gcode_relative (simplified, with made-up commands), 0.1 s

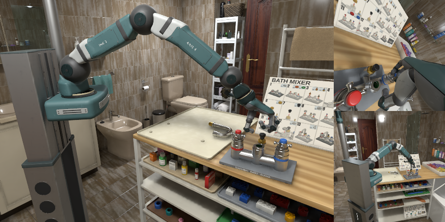R 741 -207 1013, -1 -15 -99, 99 -10 0, 30, tips 16 16 107, 16 78 107, 6 44 74. Base. Camera 358 -923 1359, 6 95 -31, 100 -8 -4

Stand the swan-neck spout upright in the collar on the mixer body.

G91 G1 X0.0 Y0.1 Z0.4 A0.0 B0.0 C0.0 S30.0
